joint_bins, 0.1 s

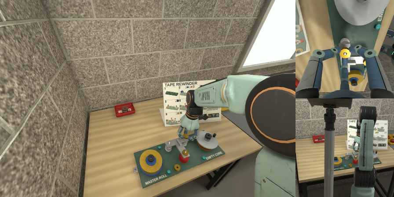R joints 4 15 103 1 52 -167, 451 -29 81, 0 0 -100, -96 29 0, 23, tips 0 -19 146, 18 10 146, -17 10 146. Torso joints 185. Base. Camera 65 205 619, 81 -5 -58, -6 -100 0

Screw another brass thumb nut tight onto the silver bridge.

128 129 128 128 127 130 15 128 128 128 128 128 128 128 128 128 128 128 128 128
